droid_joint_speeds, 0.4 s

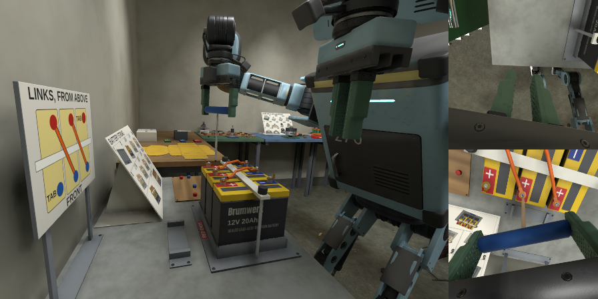R joints 132 37 -84 97 104 -104 -136, 503 -181 345, 0 0 -100, -31 95 0, 99. L joints 136 40 -88 105 107 -99 47, 471 176 334, -1 0 -100, -34 -94 1, 20. Torso joints 394. Base. Camera 751 364 352, -44 -88 -19, -90 44 5

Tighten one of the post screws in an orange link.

[-0.03, 0.01, 0.00, 0.03, -0.02, 0.01, -0.05, 0.19, 0.00, 0.00, 0.00, 0.00, 0.00, 0.00, 0.00, 0.82, 0.000, 0.000, 0.000, 0.000]
